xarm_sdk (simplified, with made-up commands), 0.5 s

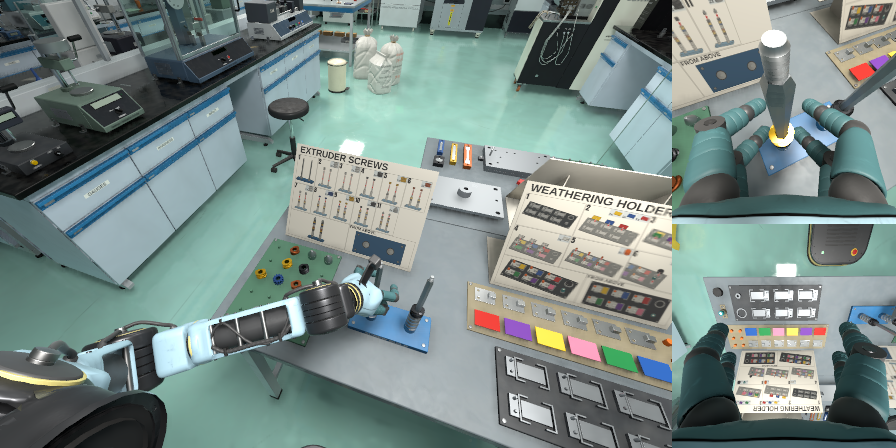R 359 -427 432, 0 0 -100, 0 100 0, 112, tips 19 -66 131, 19 66 131, -19 66 131, -19 -66 131. L 472 40 139, 70 -33 -64, -43 -91 0, 37, tips 19 26 131, 19 -26 131, -19 -23 134, -19 18 132. Base. Head 19 46. Camera 128 25 687, 66 23 -72, 32 -95 0
right.set_servo_cartesian([359.1, -427.0, 432.2, 179.9, -0.1, -180.0])
right.set_gripper_position(850)
right.move_thumb(18.6, -65.9, 131.2)
right.move_index(18.6, 65.7, 131.2)
right.move_middle(-18.6, 65.7, 131.2)
right.move_ring(-18.6, -65.7, 131.2)
left.set_servo_cartesian([471.6, 39.5, 139.4, -179.8, -50.2, -25.3])
left.set_gripper_position(278)
left.move_thumb(18.6, 26.4, 131.3)
left.move_index(18.6, -26.3, 131.0)
left.move_middle(-18.6, -23.1, 133.9)
left.move_ring(-18.6, 17.7, 132.5)
base.move(0.0, 0.0, 0.0)
head.move(18.8, 45.9)

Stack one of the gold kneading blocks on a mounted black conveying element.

right.set_servo_cartesian([359.3, -427.0, 432.1, 179.9, -0.1, -180.0])
left.set_servo_cartesian([472.0, 39.8, 138.4, -179.8, -50.2, -25.3])
left.set_gripper_position(378)
left.move_thumb(18.6, 33.8, 131.3)
left.move_index(18.6, -33.6, 131.1)
left.move_middle(-18.6, -36.1, 132.1)
left.move_ring(-18.6, 32.5, 131.7)
